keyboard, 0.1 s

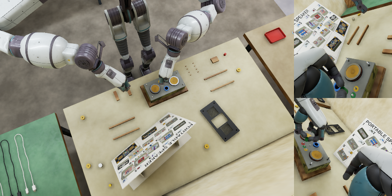R -153 994 394, 0 100 0, 85 0 -52, 38, tips 21 17 153, 21 98 154, 9 54 93. L 83 1076 472, 0 100 0, 25 0 97, 0, tips 24 -44 133, 27 -71 136, 8 -55 80. Base. Camera 1185, -1 95 31, 100 1 0

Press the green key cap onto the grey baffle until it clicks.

L> f6
